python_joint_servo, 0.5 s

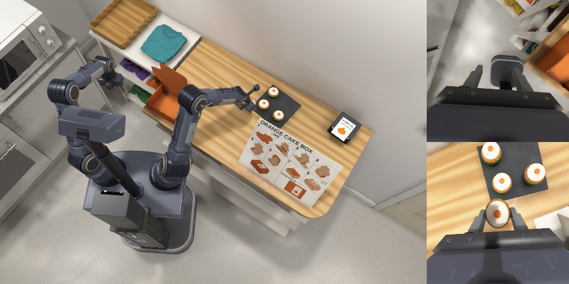R joints -8 32 -57 100 18 22 -5, 455 -529 111, 30 -33 -90, -74 -67 0, 52. L joints -28 34 -25 95 -8 56 11, 481 165 137, 0 0 -100, 0 -100 0, 66. Torso joints 571. Base. Camera -402 -407 1671, 38 3 -93, 7 -100 0
right.servo_j([-0.140, 0.557, -0.993, 1.741, 0.313, 0.382, -0.079])
right.gripper.move(0.052)
left.servo_j([-0.488, 0.588, -0.435, 1.666, -0.132, 0.978, 0.191])
left.gripper.move(0.066)
torso.move(0.571)
base.move(0.000, 0.000, 0.000)

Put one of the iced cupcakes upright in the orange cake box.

right.servo_j([-0.677, 0.481, -1.274, 2.129, 0.246, 0.236, 0.011])
right.gripper.move(0.050)
